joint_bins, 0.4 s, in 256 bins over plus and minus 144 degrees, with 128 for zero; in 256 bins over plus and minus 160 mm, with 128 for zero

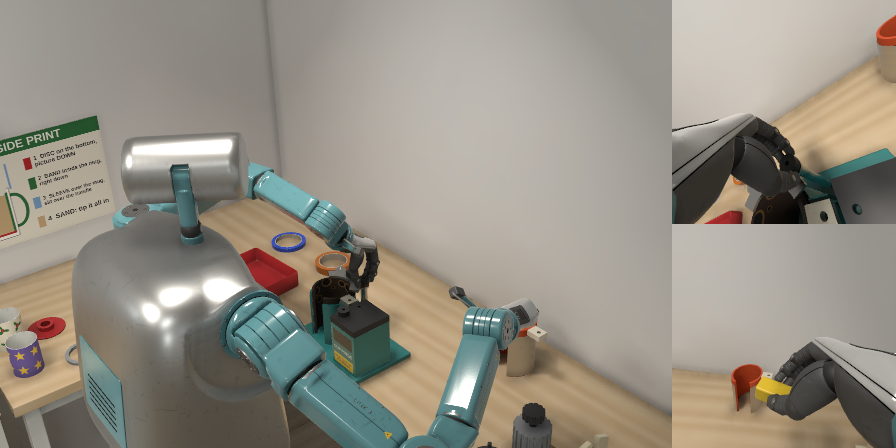R joints 25 61 -9 115 61 -52 55, 537 -301 242, 29 58 -76, 95 -25 17, 19, tips 15 29 124, 21 63 125, 4 63 125. L joints 97 29 -100 109 51 -85 101, 517 112 161, 0 -1 -100, -96 -28 1, 20, tips 14 -29 124, 24 -64 125, 6 -63 124. Torso joints 325. Base. Camera -464 -1164 1172, 51 72 -47, 80 -60 -5

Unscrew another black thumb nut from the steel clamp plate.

128 128 128 128 128 128 128 10 128 128 128 128 128 128 128 128 128 128 120 128 120 135 117 146 53 125 141 131 129 121 130 128 123 130 128 128 128 128
